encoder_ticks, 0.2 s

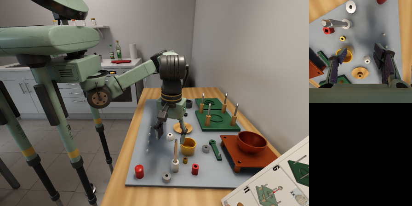R joints -30 109 74 116 66 95 23, 571 -216 94, 0 0 -100, -92 38 0, 74. Torso joints 610. Base. Camera 551 -617 429, -7 89 -45, 100 6 -4
1704,3288,2895,3365,2799,3130,2314,74,610,0,0,2048

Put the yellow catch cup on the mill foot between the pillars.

1707,3283,2907,3304,2814,3146,2372,74,610,0,0,2048
